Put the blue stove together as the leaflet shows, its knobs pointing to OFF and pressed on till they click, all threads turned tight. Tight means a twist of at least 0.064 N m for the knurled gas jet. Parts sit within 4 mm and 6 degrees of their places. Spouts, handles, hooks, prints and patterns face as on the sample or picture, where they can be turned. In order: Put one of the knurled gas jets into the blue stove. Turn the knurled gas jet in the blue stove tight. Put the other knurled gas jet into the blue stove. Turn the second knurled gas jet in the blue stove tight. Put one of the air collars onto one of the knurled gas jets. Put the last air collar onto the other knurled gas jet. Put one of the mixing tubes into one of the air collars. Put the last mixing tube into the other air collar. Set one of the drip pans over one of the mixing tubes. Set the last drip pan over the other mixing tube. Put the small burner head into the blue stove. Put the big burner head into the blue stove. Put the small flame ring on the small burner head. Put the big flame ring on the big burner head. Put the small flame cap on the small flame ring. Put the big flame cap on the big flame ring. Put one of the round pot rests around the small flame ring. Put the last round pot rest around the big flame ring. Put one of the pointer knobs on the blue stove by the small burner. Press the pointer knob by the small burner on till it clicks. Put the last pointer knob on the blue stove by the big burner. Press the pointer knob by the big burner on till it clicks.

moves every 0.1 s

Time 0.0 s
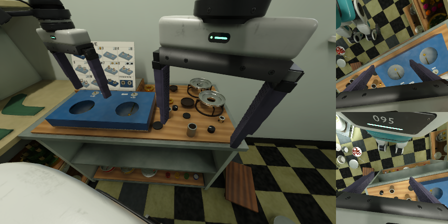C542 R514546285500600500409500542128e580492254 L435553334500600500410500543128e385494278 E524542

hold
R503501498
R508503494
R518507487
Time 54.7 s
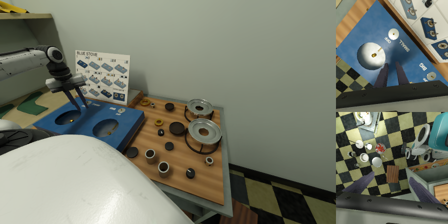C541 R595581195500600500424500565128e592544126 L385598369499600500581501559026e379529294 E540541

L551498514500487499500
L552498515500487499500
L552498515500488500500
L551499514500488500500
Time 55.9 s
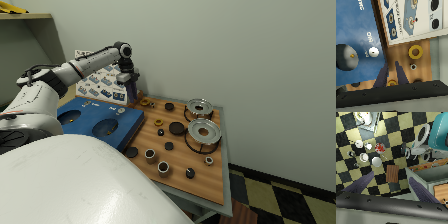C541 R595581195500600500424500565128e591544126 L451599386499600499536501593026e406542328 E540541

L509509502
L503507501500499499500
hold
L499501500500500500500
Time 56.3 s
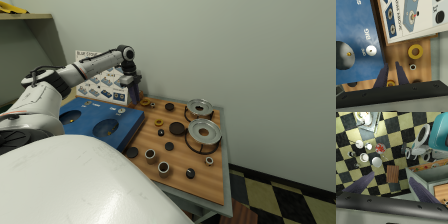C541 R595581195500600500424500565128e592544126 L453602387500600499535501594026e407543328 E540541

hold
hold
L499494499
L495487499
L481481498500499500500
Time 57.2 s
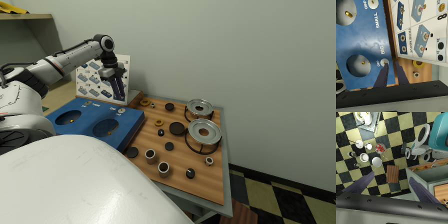C541 R595581195500600500424500565128e592544126 L433591384500600500532500595026e397539321 E540541

L446496494500498500500
L446497494500498500500
L447497493500498500500
L447496493500497501500
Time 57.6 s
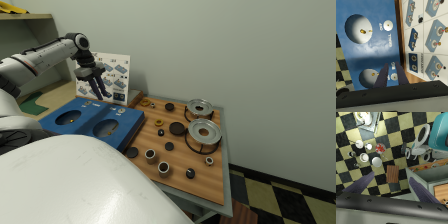C541 R595581195500600500424500565128e592544126 L406589381500600500529500596026e388535311 E540541

L447496493e490497487
L446497493500498500500e492498489
L446497493500497500500e494497492
L447496493e496498494
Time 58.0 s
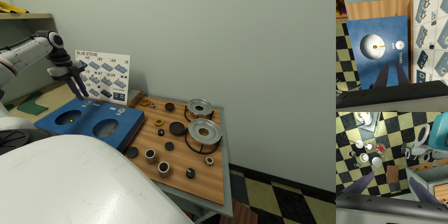C541 R595580195500600500424500565128e592544126 L382588378501600499525500597026e385533305 E540541

L447497494500498501500
L446498494500498501500
L448499494500498501500
L457501495500498501500
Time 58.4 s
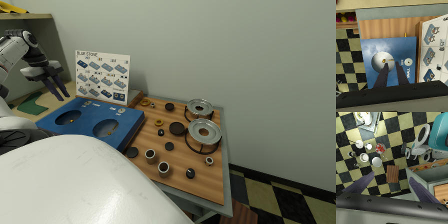C541 R595581195500600500424500565128e592544126 L359587376501600499522500598026e386533307 E540541

L466503497
L471504498500499502500
L480507499e514505518
L488510500500499501500e512504514
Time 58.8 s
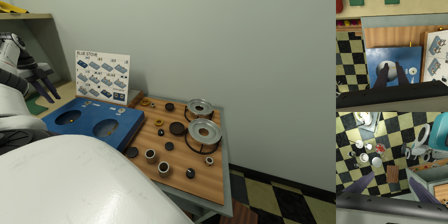C541 R595581195500600500424500565128e592544126 L348589374500600499521500598026e391535315 E540541

L495508501
L498505501
hold
hold
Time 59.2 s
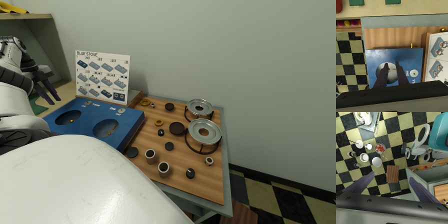C541 R595581195500600500424500565128e592544126 L347592374500600499520501598026e393536316 E540541

hold
L501497501501500501508e490497489
L506499498
L510502494500499499500
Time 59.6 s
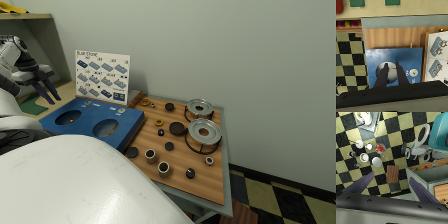C541 R595581195500600500424500565128e592544126 L349591374498600500520501598026e388534311 E540541

L516501492500498499500
L524500489500497499500
L532501484500496499500
L540500480500496499500
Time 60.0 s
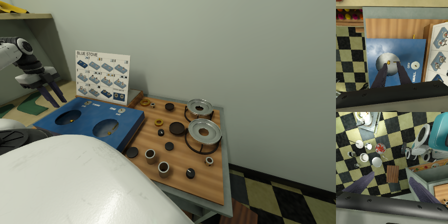C541 R595581195500600500424500565128e592544126 L358591369499600500516500599034e380532298 E540541

L545500478499496499500
L547500477499495499500
L548500477500495499500
L547499477500495499500
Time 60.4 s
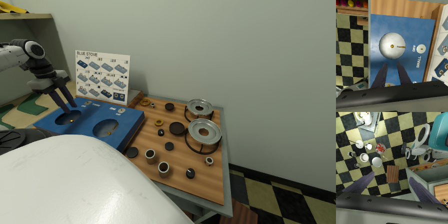C541 R595581195500600500424500565128e592544126 L381592357499600500508500600034e375530284 E540541

L547499477500495499500
L547499478500495499500
L547499478499495499500
L547499478499495499500e499501496
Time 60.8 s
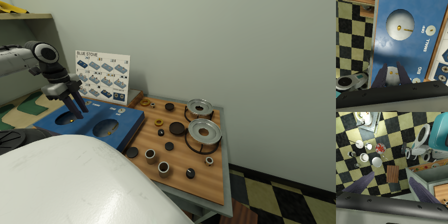C541 R595581195500600500424500565128e592544126 L399592348499600500501500600034e374528278 E540541

L547500478500495499500e499504498
L547499478500495499500
L546499479500495499500
L543500480500495499500
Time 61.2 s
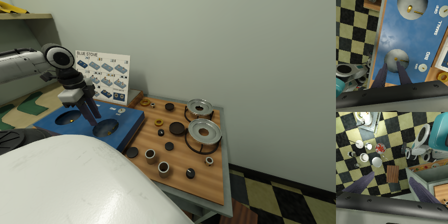C541 R595581195500600500424500565128e592544126 L422592337500600500493500600034e374529278 E540541

L536500483499496500500
L525499489499497500500
L515499494
L506500497
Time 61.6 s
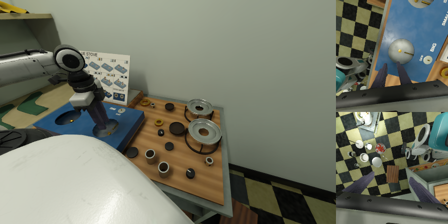C541 R595581195500600500424500565128e592544126 L432592332499600499489501599034e375528283 E540541

L501500500500500499500
hold
hold
L500500500 B500500499
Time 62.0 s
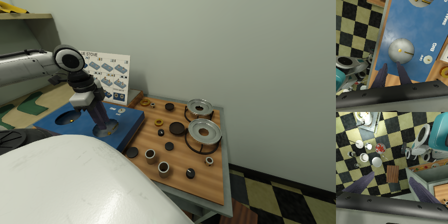C541 R595581195500600500424500565128e592544126 L432591332500600499489501599034e375528283 E540541

B500500495
B500500487
B500500478
B500500469
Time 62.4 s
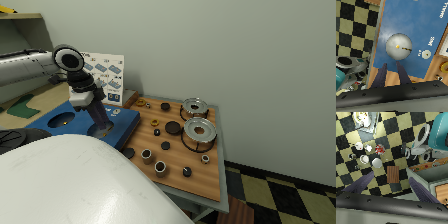C541 R595581195500600500424500565128e593544127 L432592332500600499489501599034e374528282 E540541

L501500500 B500500462
R500500499 B500500455
B500500448
B500500441
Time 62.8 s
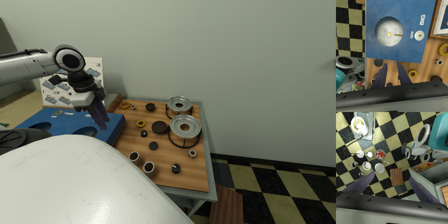C541 R595581194500600500424500565128e593544128 L432592332500600499489501599034e374528281 E540541

B500500436
L501500501 B500500432
B500500428
L500500500 B500500424
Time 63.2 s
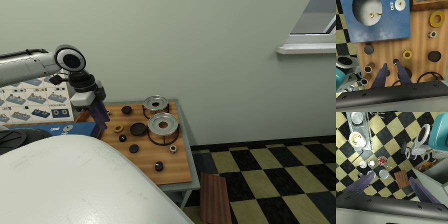C541 R595581194500600500424500565128e594544129 L432592332500600499489501599034e373528280 E540541

R500500499 B500500422
B500500421
B500500420
B500500421
